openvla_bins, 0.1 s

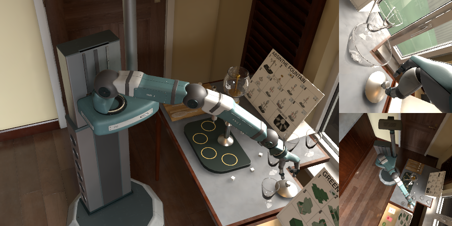R 518 271 1703, 5 92 39, 97 -14 20, 23, tips 15 20 125, 15 73 126, 6 44 74. Base. Camera 1415, 4 -74 -67

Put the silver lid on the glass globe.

128 133 130 128 129 128 61 128 128 128 128 128 128 128 128 128 128 128 128
